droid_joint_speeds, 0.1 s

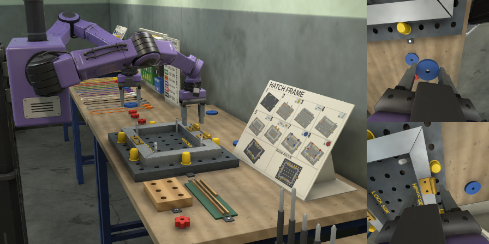R joints 104 -3 54 56 -33 -83 -19, 589 15 915, 1 0 -100, 100 2 1, 57. L joints 141 62 33 129 78 82 107, 396 260 948, 0 0 -100, -98 22 0, 57. Torso joints 753. Base. Camera 64 -1551 1384, 29 92 -27, 95 -30 -1

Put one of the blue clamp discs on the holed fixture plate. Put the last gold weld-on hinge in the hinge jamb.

[0.71, 0.74, -0.11, 1.13, 0.07, 0.06, 0.77, 0.39, -0.35, -0.53, 0.50, 0.16, 0.19, -0.23, 0.74, 0.51, 0.000, 0.000, 0.000, 0.00]
